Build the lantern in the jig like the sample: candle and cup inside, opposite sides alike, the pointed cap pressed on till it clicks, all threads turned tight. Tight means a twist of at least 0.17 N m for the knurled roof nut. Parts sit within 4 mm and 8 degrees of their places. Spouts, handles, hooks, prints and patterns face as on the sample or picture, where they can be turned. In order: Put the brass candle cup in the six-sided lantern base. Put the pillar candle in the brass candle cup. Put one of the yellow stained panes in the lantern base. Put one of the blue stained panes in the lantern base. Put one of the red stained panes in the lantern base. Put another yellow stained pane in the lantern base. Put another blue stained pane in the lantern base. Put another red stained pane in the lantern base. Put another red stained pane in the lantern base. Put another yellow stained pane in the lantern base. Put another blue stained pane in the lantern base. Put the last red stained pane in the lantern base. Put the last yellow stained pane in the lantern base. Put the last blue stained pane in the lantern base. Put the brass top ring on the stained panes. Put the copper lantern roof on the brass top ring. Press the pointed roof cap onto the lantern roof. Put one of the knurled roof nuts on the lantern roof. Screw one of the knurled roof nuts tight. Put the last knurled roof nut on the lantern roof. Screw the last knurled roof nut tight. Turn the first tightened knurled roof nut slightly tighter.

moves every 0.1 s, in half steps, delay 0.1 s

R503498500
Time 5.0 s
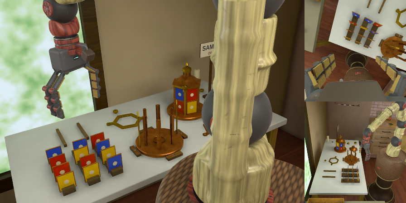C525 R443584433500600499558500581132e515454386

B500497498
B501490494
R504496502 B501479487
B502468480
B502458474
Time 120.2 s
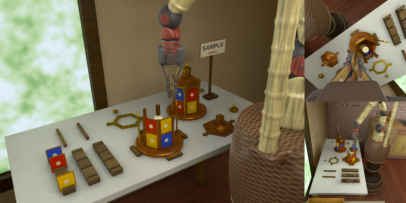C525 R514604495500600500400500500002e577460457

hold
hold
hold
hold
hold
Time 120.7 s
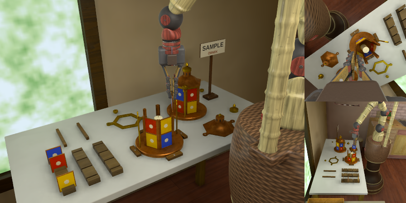C525 R514604495500600500400500500002e577460457

hold
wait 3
R502504499
R502512499
R502516499
R504514499
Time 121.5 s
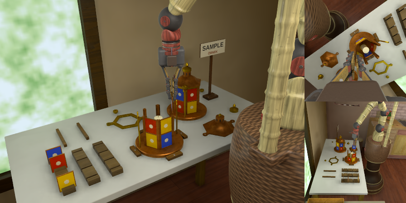C525 R514606495500600500400500500002e576461458

R504506499
R504500499
hold
hold
R502508499
R502522499
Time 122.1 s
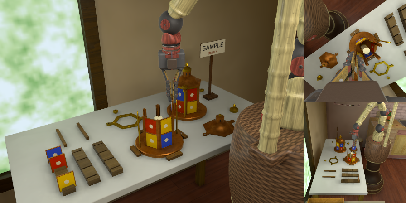C525 R514608495500600500400500500002e575461459

R502542499
R502554499
R503554500
R503542500501498502510
R502526499501500502508
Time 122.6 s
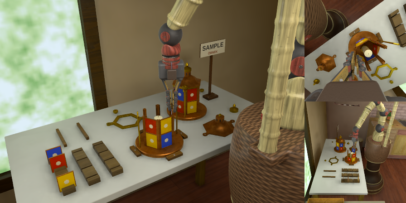C525 R514620495500600500400500500003e567467463

R503516498
hold
hold
hold
hold
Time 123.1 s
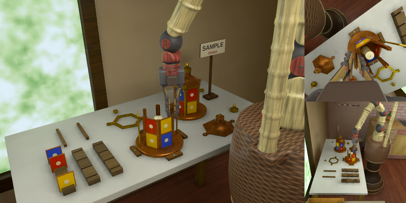C525 R514623494500600500400500500014e566468464

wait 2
R502482499
R500464500500500500507
R489442496
R473432488498502501500
R442436476498508501500
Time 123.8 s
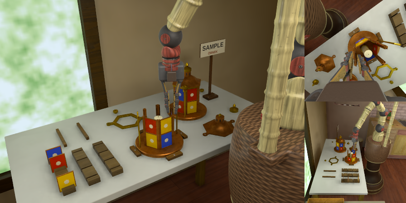C525 R513616494500600500400500500014e570464460

R415452466500512500500
R396470461500518500500
R390482460500524500500
R390490460498530501500
R392496459498534501500
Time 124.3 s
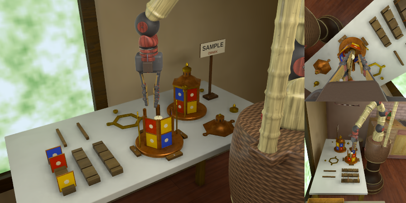C525 R489607485501600501401500515021e559466458

R392500459500538503500
R393506457500542503500
R392510459498542504500
R392514459498542504500
R393518460500542503500
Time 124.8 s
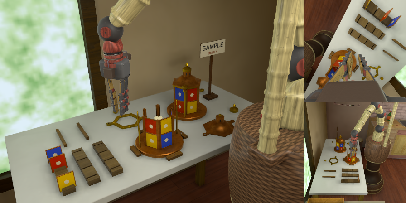C525 R461608474500600500412500548021e540476455

R393520460500542503500
R394524459500540503500
R396528461500540503500
R397536462500536503500
R400544463500530503500
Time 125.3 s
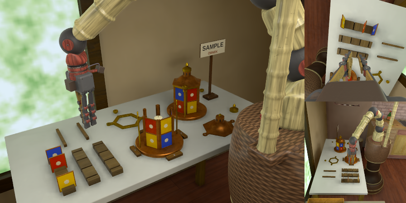C525 R433615464501600500434500575021e520493452

R405554466500524503500
R413562467500518503500
R432574476500512503500
R455578484500508503500
R480570493
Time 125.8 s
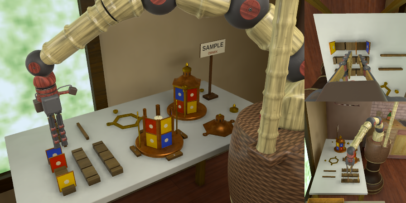C525 R410633455502600500448501586021e504516449

R496552498
R504528502
R504512502500500503500
R504502502
hold
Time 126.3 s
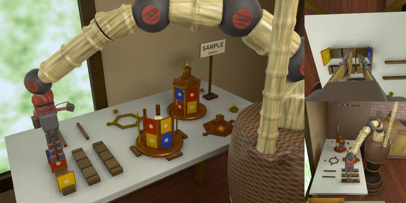C525 R409641455500600500449500586021e502521449

hold
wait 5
R504500499500502500479
R504502499
hold
hold
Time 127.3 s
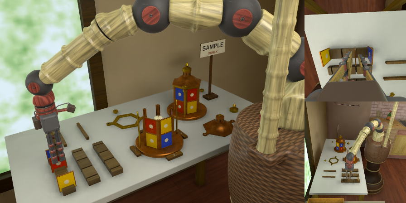C525 R409642455500600500450500586021e502522449

hold
hold
hold
hold
hold
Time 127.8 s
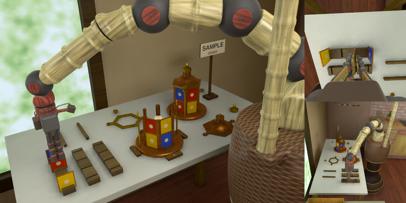C525 R409642455500600500450500586003e502522449

hold
R502490499
R502482499
R503462498
R507446500
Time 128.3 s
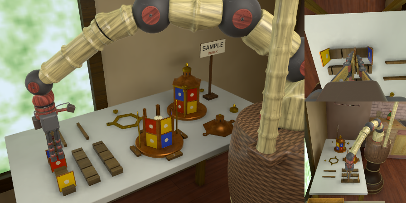C525 R409641455500600500450500586003e503520449

R511434504
R520434510500502500500
R543432520500506500500
R566432531500510500500
R583432541500514500500
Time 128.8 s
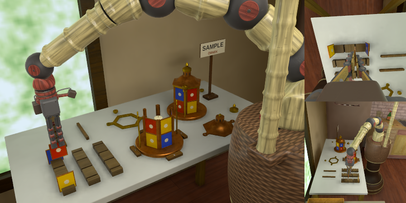C525 R415626458499600500452500588003e511504450

R590436543499516498500
R591440545499522498500
R591446545500526497500
R592448546500532497500
R595450547500536497500
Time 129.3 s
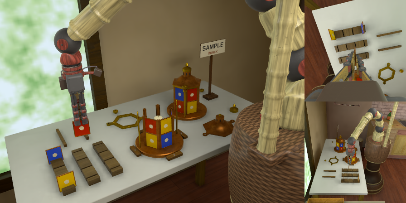C525 R437611469499600500468500595003e528485455

R596452548499540498500
R596454548500540500500
R596456548500542497500
R598460547500542497500
R597462550500542497500
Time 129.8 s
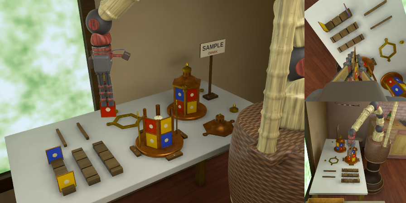C525 R460600482499600500503500600003e547471458

R598464551502540499500
R600468550500538497500
R602472549499536498500
R601480552499530498500
R601486552502526499500
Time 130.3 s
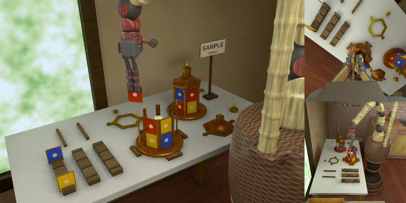C525 R485593494499600499535501594003e566462460

R600502550502522499500
R592518546502516499500
R571540534500512497500
R545550524500508497500
R521546512
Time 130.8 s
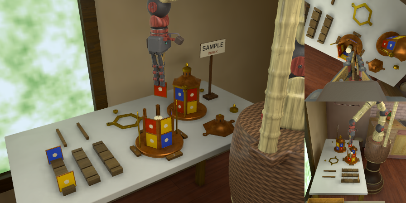C525 R506598506499600500549501587003e573461462

R508532504
hold
R505502496
hold
hold
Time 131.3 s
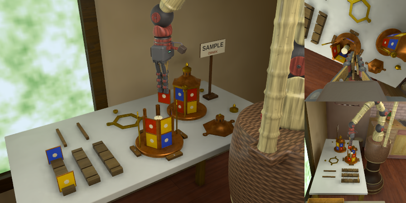C525 R508604506500600500550500587003e571463464

hold
hold
hold
R500498500
hold
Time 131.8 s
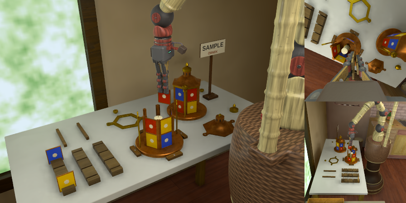C525 R507604507500600500550500587003e571463464

hold
R504496499
hold
hold
hold
hold
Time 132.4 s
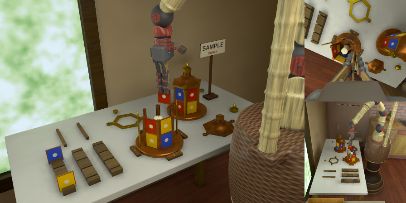C525 R507604507500600500550500587003e571463464

hold
R503504498
R503512498
R503518498
R503514500
R503508500
hold
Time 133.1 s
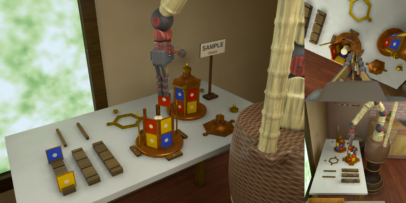C525 R507608506500600500550500587003e569464465

hold
hold
hold
R502506499
R502520499
R502540499
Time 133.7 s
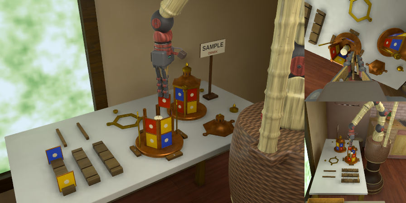C525 R507610506500600500550500587003e568465466

R503554500
R503554500
R503544500501500502510
R502528499501500502508
R502516499
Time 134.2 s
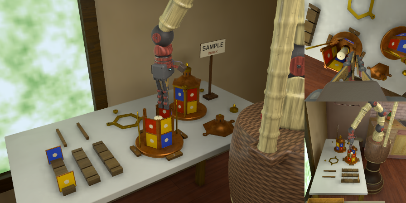C525 R507622506500600500550500587003e562471470

hold
hold
hold
hold
hold
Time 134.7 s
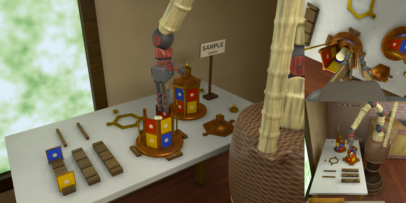C525 R507623506500600500550500587014e561471471

hold
R503482498
R502462499500500500507
R494436492
R482424479500496500500
R458430457500492500500
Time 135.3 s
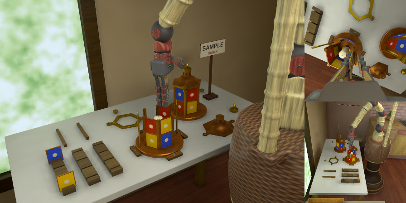C525 R505613505500600500549500587015e566466466

R433448438500486500500
R418470424500480500500
R411484421500476500500
R413498420497470500500
R415502419497464500500
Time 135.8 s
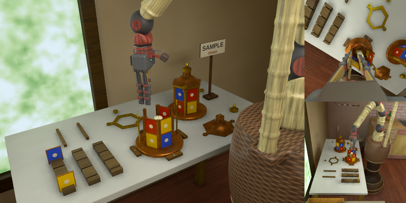C525 R485606487500600501533499595021e559466458

R416508421498460501500
R415512419500460503500
R416518421498458501500
R414522422498458501500
R414526422498458501500
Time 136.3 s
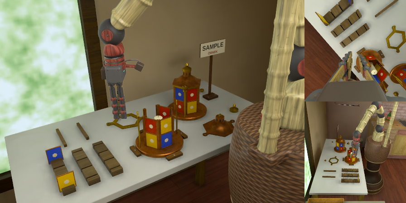C525 R463610466501600501498499600021e543474452

R416528421500458503500
R417530422500458503500
R418532424498460501500
R419538425498464501500
R420544427498470504500
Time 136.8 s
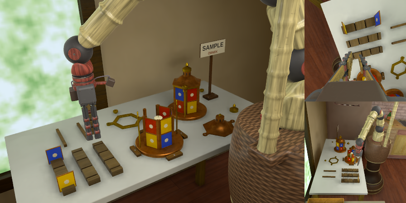C525 R442618447501600501464500593021e526486444

R422550429498476504500
R427556432500480503500
R439564446500486503500
R457570460498492501500
R479564478498496501500
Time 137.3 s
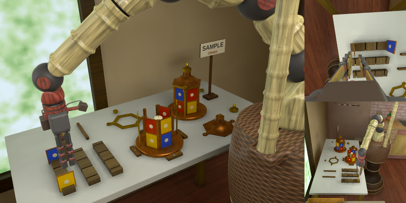C525 R425633431501600500450500587021e512504436

R494550492
R503530500
R504514502
hold
hold
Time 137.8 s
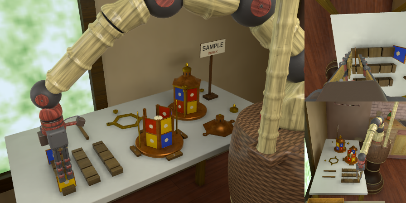C525 R424641430500600500449500586021e509510436

hold
R503500500501500502479
R504502502
R504502502500502500500
hold
hold
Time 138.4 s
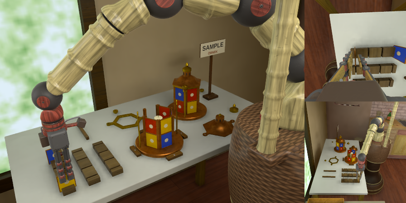C525 R424642431500600500450500587012e509510436

hold
hold
hold
hold
R502494499
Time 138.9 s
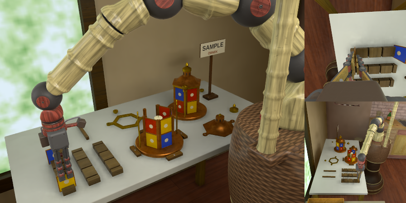C525 R424643431500600500450500587003e509510436

R502488499
R503480500
R504458499
R506440501
R512430509
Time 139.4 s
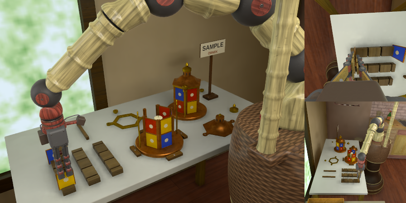C525 R424638431500600500450500587003e511506436

R525434524
R545436546
R564436565
R576440575
R579446578
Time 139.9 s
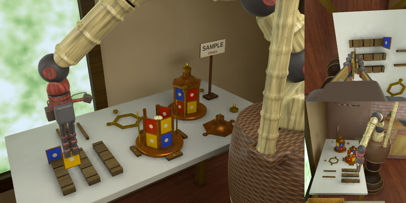C525 R433622441499600500450500587002e523490442

R580452580
R579456583
R579458583
R582458583
R582462583
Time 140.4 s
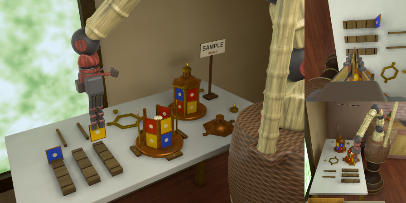C525 R452610462499600500450500587002e539477452

R582464583
R581466585
R582468586
R585470587
R585474587
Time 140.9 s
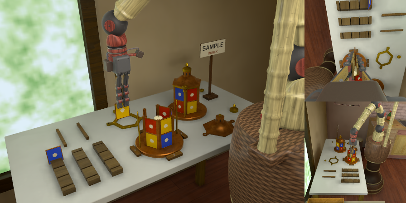C525 R472602484499600500450500587002e554468459

R583480585
R579488583
R568500571
R552510556
R532522529
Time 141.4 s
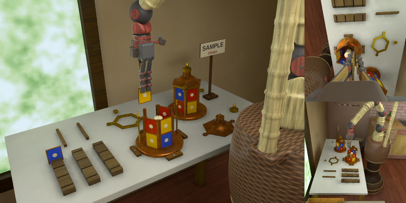C525 R491600504499600499450500587002e564465465

R513522510
R503514500
hold
hold
hold
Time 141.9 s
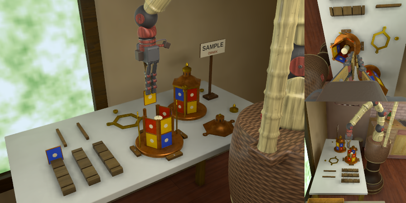C525 R493604506500600500450500587002e562466466

hold
hold
hold
hold
R504506499
R507514500
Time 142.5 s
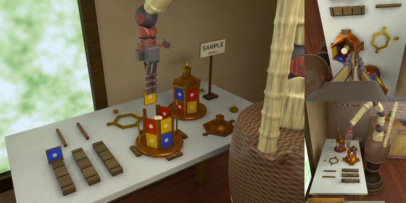C525 R493604507500600500450500587002e562466466

R507518500
R503514500
hold
R502500499
hold
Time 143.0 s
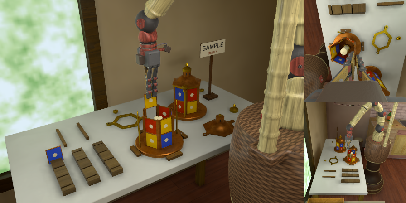C525 R494608507500600500450500587002e561468467

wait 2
R503508500
R503520500
R504542499
R502554499
R503554498
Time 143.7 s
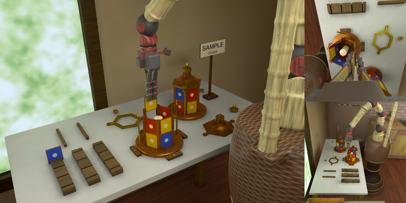C525 R494614507500600500450500587002e557471470

R502542499500498500510
R504528499501498502508
R504518499
hold
R502498499
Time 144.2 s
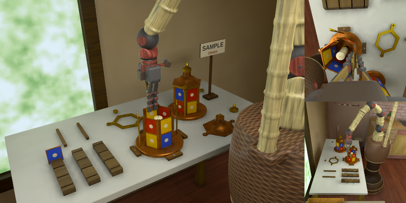C525 R494624507500600500449500586007e553475472

hold
hold
hold
hold
R504482499
R502464499500500500507
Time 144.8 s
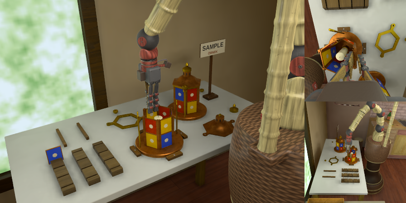C525 R494624507500600500449500586014e554474471

R495452496
R482452489
R450462477
R419476465
R400492457
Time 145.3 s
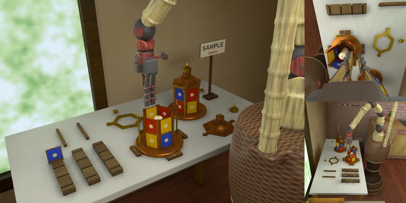C525 R487614504500600500449499586021e552472468

R394500455
R395504453
R395508453
R395510453
R396516455
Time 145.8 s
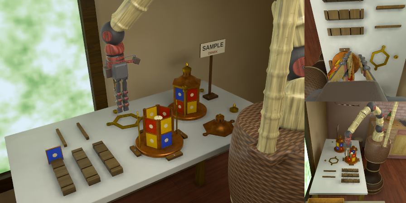C525 R459615492501600501449500586021e536482464

R396518455
R396520455
R396520455
R398524457
R398528457
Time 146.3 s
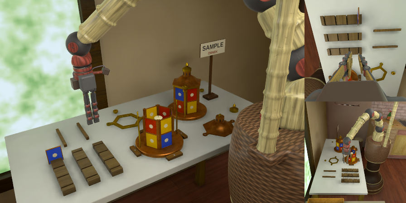C525 R432621480501600500449500586021e518498460

R399530458
R400536457
R407540459
R429546468
R452548479
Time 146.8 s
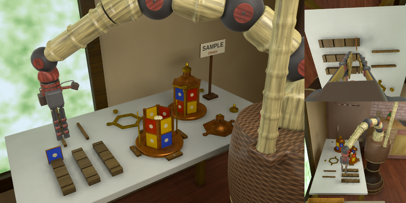C525 R407631469501600500449500586021e502522455

R477546490
R494540499
R504526502
R506512501
R503502500
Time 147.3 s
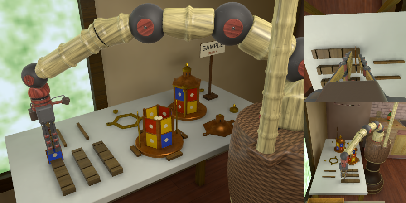C525 R402641467500600500449500586021e499530455

hold
hold
hold
hold
hold
R506494498
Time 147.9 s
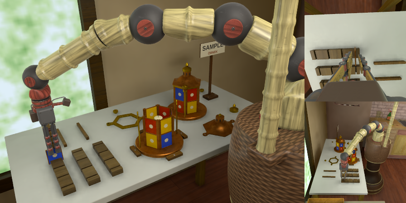C525 R402642467500600500449500586021e499531455

hold
R506494498
hold
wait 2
R503498500500502500479
R503500500
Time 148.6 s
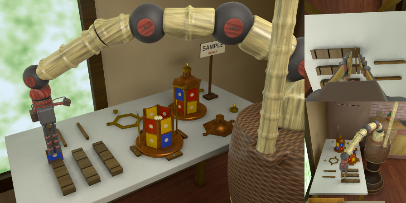C525 R402642467500600500449500586021e499530455

R503500500
R503498500
hold
hold
hold
